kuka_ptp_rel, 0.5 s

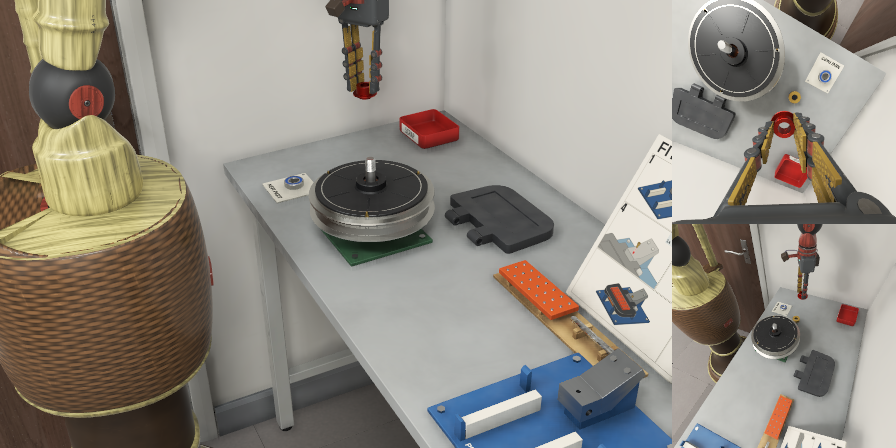R joints -23 12 26 90 -1 52 -17, 556 220 240, -1 -2 -100, -64 76 -1, 32. Torso joints 269. Base. Camera 192 -1284 874, 16 83 -53, 97 -22 -5

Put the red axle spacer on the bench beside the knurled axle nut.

PTP_REL {A1 -5.86, A2 9.80, A3 0.67, A4 -7.38, A5 0.07, A6 -3.11, A7 5.82}
GRIP(0.0)
